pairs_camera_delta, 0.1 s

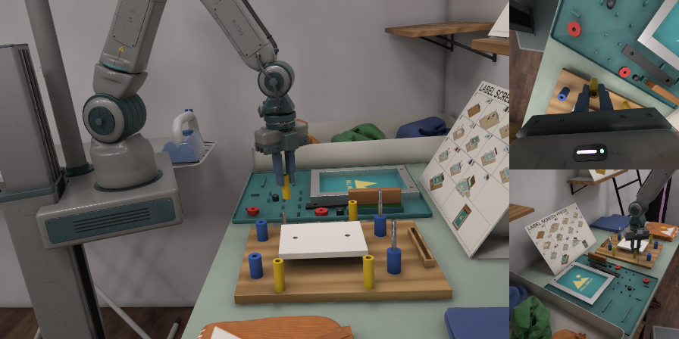R 69 21 969, 11 94 32, 89 -24 40, 16. Base. Camera 1256, -10 -94 -32

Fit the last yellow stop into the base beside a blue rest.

position x=-8 y=+6 z=-30 rotation rx=-0.2 ry=-0.1 rz=+0.1 grip=-16 | base forward=+0 left=+0 turn_left=+0.0
